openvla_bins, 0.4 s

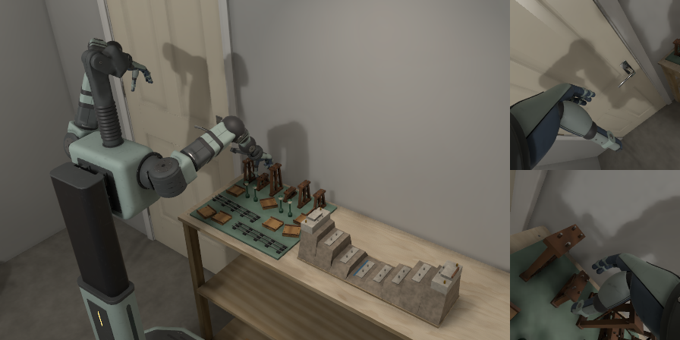R 34 5 2194, 6 86 51, 65 -43 63, 69, tips 13 -2 104, 20 80 106, 5 80 105, -8 34 56. L -468 -351 2126, 6 85 52, -59 45 -67, 81, tips 13 10 103, 18 -89 104, 3 -89 105, -11 -90 102. Base. Camera 2092, -6 -85 -52

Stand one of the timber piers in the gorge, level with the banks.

127 142 141 131 127 127 177 128 135 128 128 125 128 128 123 128 128 128 128 128 128 128 128 128 128 255 128 128 128 128 128 128 128 128 128 128 128 128 128 128 128
